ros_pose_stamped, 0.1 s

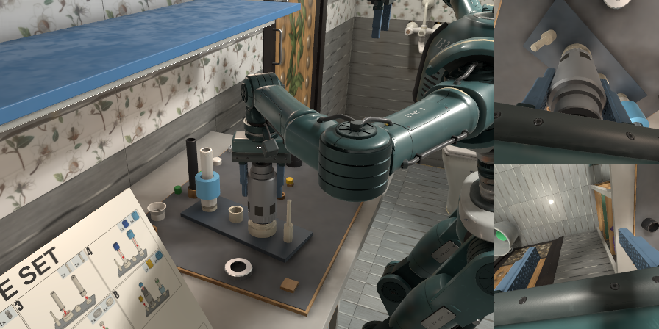R 309 -298 1191, 0 0 -100, 0 100 0, 110. L 393 309 970, 0 -1 -100, 93 36 -1, 58. Base. Camera 67 1016 1427, 40 -79 -46, -89 -45 -1
right_pose: {position: {x: 0.3092, y: -0.2977, z: 1.1907}, orientation: {x: 0.000, y: -1.000, z: 0.000, w: 0.000}}
right_gripper: {position: 0.1100}
left_pose: {position: {x: 0.3934, y: 0.3090, z: 0.9705}, orientation: {x: 0.564, y: 0.826, z: -0.004, w: 0.000}}
left_gripper: {position: 0.0580}
base: {forward: 0.0000, left: 0.0000, turn_left: 0.000}

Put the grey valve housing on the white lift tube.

right_pose: {position: {x: 0.3091, y: -0.2977, z: 1.1907}, orientation: {x: 0.000, y: -1.000, z: 0.000, w: 0.000}}
left_pose: {position: {x: 0.3934, y: 0.3090, z: 0.9565}, orientation: {x: 0.564, y: 0.826, z: -0.004, w: 0.001}}
left_gripper: {position: 0.0541}
